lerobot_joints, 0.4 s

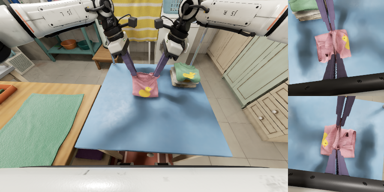R joints 105 25 -102 75 -61 76 -42, 536 -63 912, -3 33 -94, 100 -3 -5, 4. L joints 102 23 -97 70 -63 80 -47, 540 52 916, -6 -32 -94, -100 5 5, 5. Torso joints 266. Base. Head 0 52. Camera 145 0 1227, 61 0 -79, 0 -100 0
{"right_j1.pos": 105.1, "right_j2.pos": 25.4, "right_j3.pos": -102.3, "right_j4.pos": 75.0, "right_j5.pos": -60.7, "right_j6.pos": 75.6, "right_j7.pos": -42.3, "right_grip.pos": 3, "left_j1.pos": 101.9, "left_j2.pos": 22.6, "left_j3.pos": -97.0, "left_j4.pos": 70.3, "left_j5.pos": -63.2, "left_j6.pos": 80.2, "left_j7.pos": -46.6, "left_grip.pos": 4, "t1.pos": 265.6, "forward.pos": 0.0, "left.pos": 0.0, "turn_left.pos": 0.0, "pan.pos": 0.1, "tilt.pos": 52.1}

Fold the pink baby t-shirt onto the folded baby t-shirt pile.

{"right_j1.pos": 100.2, "right_j2.pos": 19.7, "right_j3.pos": -102.1, "right_j4.pos": 61.7, "right_j5.pos": -60.4, "right_j6.pos": 77.3, "right_j7.pos": -49.5, "right_grip.pos": 5, "left_j1.pos": 97.6, "left_j2.pos": 16.5, "left_j3.pos": -97.1, "left_j4.pos": 56.1, "left_j5.pos": -63.3, "left_j6.pos": 81.9, "left_j7.pos": -54.7, "left_grip.pos": 5, "t1.pos": 265.6, "forward.pos": 0.0, "left.pos": 0.0, "turn_left.pos": 0.0, "pan.pos": 0.1, "tilt.pos": 52.1}
